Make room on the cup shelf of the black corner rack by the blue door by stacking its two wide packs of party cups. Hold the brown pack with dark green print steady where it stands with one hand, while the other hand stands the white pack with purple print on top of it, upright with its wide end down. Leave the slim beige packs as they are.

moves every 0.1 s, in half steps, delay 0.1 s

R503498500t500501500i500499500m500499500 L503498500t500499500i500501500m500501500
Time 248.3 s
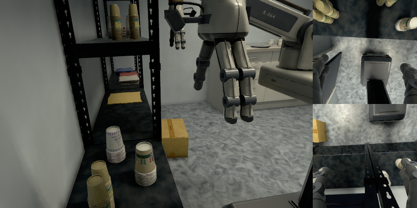C521 R521514456500600500516500401126t500425646i512574647m488574647e544462453 L524525323500600500484500599126t500575645i512426647m488426647e548471329

R504504488500500503500t500509500i500491500m500491500 L499508507500502503500t500491500i500509500m500509500
R508516471499500504500t500505502i500497501m500497501 L495524516501504508500t500495502i500503501m500503501
R512528450499502507500t500513504i500491503m500491503 L490544528502506517500t500487504i500510503m500510503
R514538434498502512500t500502499i500497499m500497499 L487560536502506523500t500498499i500504499m500504499
R515542424499502514500t500500498i500499499m500499499 L486568540503508525500t500500498i500502499m500502499
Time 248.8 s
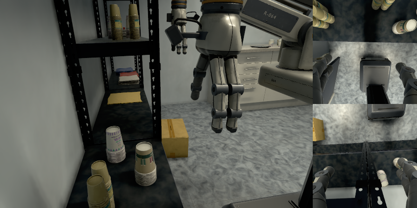C521 R523519448496600500515501401114t500435648i512566649m488566649e547465448 L522533328491600501487498599114t500565648i512434648m488434648e550476332

R513542420499502514500t500497497i500501498m500501498 L485570544503510525500t500503497i500500498m500500498
R506542420499502514500t500502500i500499500m500499500 L485570544504510527500t500499500i500501500m500501500
R501542419497502516500t500515503i500489502m500489502 L486570543503510528500t500487503i500511502m500511502
R497542421496502517500t500504501i500497501m500497501 L489570542505510529500t500498500i500501500m500501500
R490540423496502520500t500510501i500493501m500493501 L489568542505512529500t500502499i500498499m500498499
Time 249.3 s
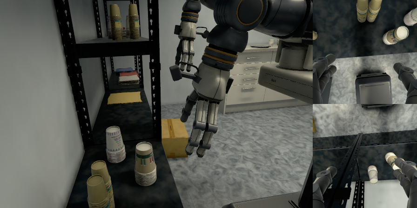C521 R524531426482598499513502401102t500441648i512560648m488560648e558477431 L517552340468595505497494600103t500560648i512441648m488441648e560495340

R479542424497504523500t500493497i500505498m500505498 L490566541503512531500
R470542429497504523500t500493498 L490564541503512531500
R458544440495504525500 L490562538505510529500
R447548452497504526500 L491558536505510529500
R439550464498502524500 L492556535503512531500
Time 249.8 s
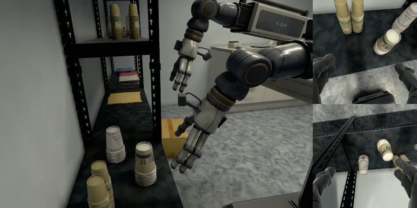C521 R515543407462592498509501400111t500436646i512563647m488563647e562489417 L513571351445582513510491599111t500565646i512437647m488437647e570515345

R435552476497502523500 L492554535503512531500
R434556490497504523500 L494552533503510528500
R433558500496504520500 L495550532503510528500
R435558507498502519500 L495548532505512529500
R438558509499502517500 L495544529503512528500
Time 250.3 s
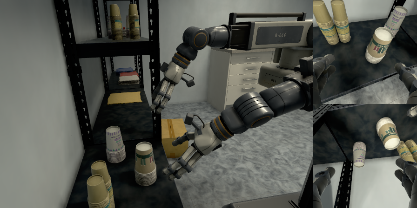C521 R497559402444583497506500400112t500435646i512564647m488564647e555505412 L510585360426564522523493597111t500565646i512437647m488437647e578535349

R443556513499502514500 L495540525503510525500
R446556518500502513500 L497538523503510525500
R449556518500502513500 L497534523503510525500
R455552518500502510500 L496528520504508524500
R462546515499502507500 L496524515504506521500
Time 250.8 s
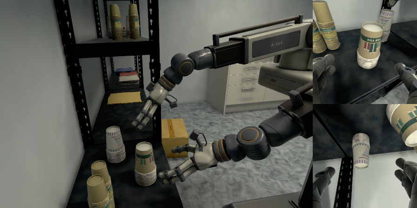C521 R482575406435576497504500400112t500435646i512564647m488564647e546522413 L508596367416545530533497594111t500565646i512437647m488437647e581553350

R472534513499500507500 L497518510502506517500
R481524511 L498510509500504513500
hold
R499500502 L502498501
hold
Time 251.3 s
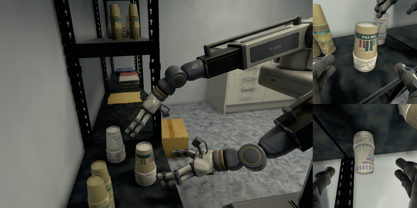C521 R476582408432573497504500400112t500435646i512564647m488564647e541531415 L507600369413535534536500593111t500565646i512437647m488437647e581563350

hold
L500498500
hold
R501496498
R503494500 L502496501
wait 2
R498500499t500501500i500499500m500499500 L500498500t500499500i500501500m500501500
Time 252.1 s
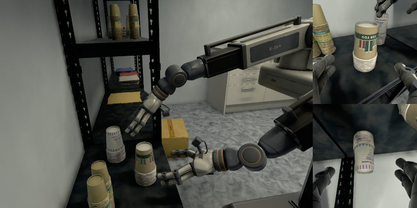C521 R476582408432573497504500400112t500435646i512564647m488564647e541530415 L507600370413535534536500593111t500565646i512437647m488437647e581563350

R487514500t500506500i500490500m500490500 L487502503t500494500i500505500m500505500
R474528500i500489500m500489500 L472508509502502501500t500495500
R463540501499502502500t500506500i500495500m500495500 L462512515i500505500m500505500
R457548499t500501500i500497500m500497500 L458514517t500498500i500504500m500504500
R454548499t500501500i500498500m500498500 L455514518
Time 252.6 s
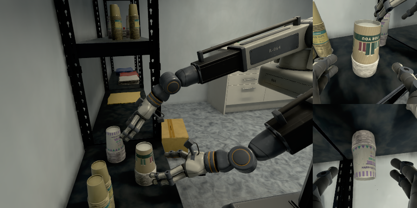C521 R469589408431573498503500400097t500442646i512555647m488555647e535536415 L501602372413534535537500593101t500560646i512442647m488442647e576566351

R456548500t500502500 L455514518t500498499
R462540500t500504500 L462512515t500500499i500502500m500502500
R469532500t500504500i500496500m500496500 L472510513t500494501i500507501m500507501
R479522501i500499500m500499500 L480506509t500499500i500502500m500502500
R486512499t500503500i500497500m500497500 L488502506i500499500m500499500
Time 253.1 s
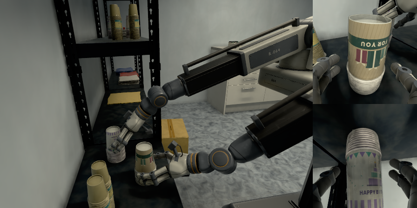C521 R458601408431573498503500400090t500445646i512552646m488552646e524547414 L490606376413534535537500593092t500556646i512447647m488447647e565570355

R493504499t500500499i500502500m500502500 L495500503
hold
Rt500499500i500502500m500502500
L501496498i500499500m500499500
R503496500
Rt500505500i500495500m500495500 Lt500495500i500504500m500504500
R503498500t500506500 L503498500t500494500
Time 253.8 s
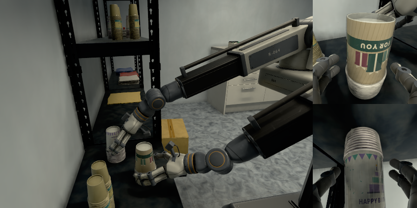C521 R457602407431573498503499400090t500446645i512553646m488553646e521549414 L489607376413534535537500593095t500557645i512445647m488445647e563571355

Ri500495500m500495500 L501500498i500505500m500505500
R503498503i500495500m500495500 Li500505500m500505500
Ri500495500m500495500 Li500505500m500505500
R502498501t500502500i500495500m500495500 Lt500498500i500505500m500505500
Rt500503500i500495500m500495500 Lt500497500i500505500m500505500
